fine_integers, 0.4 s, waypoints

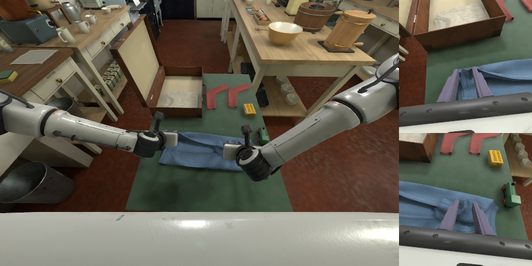R 440 -154 55, 67 -6 -74, -9 -100 0, 35. L 508 138 40, 68 -6 -73, -9 -100 0, 35. Base. Head 0 55. Camera 142 0 562, 57 0 -82, 0 -100 0
43999,-15405,5533,28955,-1301,11246,3524,50837,13777,4007,28916,-1359,11409,3493,0,0,0,0,9601

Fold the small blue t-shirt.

44423,-15419,7023,29645,-1373,9575,3524,51270,13782,5523,29580,-1363,9615,3493,-13,1,0,-1,9594
